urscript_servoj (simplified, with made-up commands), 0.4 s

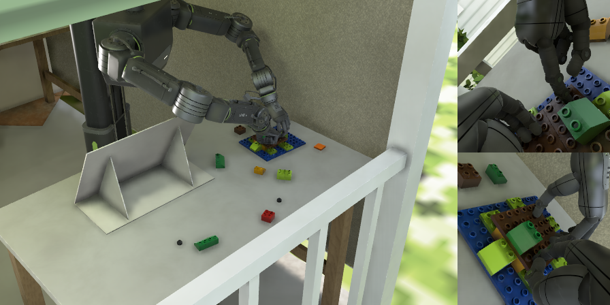R joints 79 26 -111 88 85 -32 -8, 494 -17 43, -3 -8 -100, 34 94 -8, 0, tips 28 65 79, 23 93 102, 5 34 54, -8 32 50, -18 31 46. L joints 66 41 -95 99 47 -44 37, 510 96 46, -4 4 -100, -80 59 5, 36, tips 12 -13 104, 17 -61 105, 3 -61 102, -11 -64 102, -23 -66 91. Torso joints 764. Base. Camera 806 -1604 1077, -22 81 -55, 96 27 0
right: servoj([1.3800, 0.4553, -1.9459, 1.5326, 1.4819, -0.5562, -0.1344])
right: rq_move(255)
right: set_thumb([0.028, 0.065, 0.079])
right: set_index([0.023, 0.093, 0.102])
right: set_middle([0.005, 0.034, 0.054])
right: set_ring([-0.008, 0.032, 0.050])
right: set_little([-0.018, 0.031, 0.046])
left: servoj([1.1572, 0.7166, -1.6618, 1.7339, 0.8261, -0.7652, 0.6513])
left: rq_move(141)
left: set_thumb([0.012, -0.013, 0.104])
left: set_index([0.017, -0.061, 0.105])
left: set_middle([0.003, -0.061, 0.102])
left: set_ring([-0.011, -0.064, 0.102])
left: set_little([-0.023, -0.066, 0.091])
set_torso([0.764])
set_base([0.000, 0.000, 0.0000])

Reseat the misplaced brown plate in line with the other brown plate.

right: servoj([1.3754, 0.4130, -1.9669, 1.4917, 1.4883, -0.6029, -0.1399])
right: set_index([0.027, 0.078, 0.105])
left: servoj([1.1514, 0.6912, -1.6833, 1.6941, 0.8407, -0.7759, 0.6356])
left: rq_move(185)
left: set_thumb([0.013, -0.024, 0.103])
left: set_index([0.017, -0.059, 0.105])
left: set_middle([0.003, -0.062, 0.105])
set_torso([0.761])
set_base([0.000, 0.000, -0.0003])
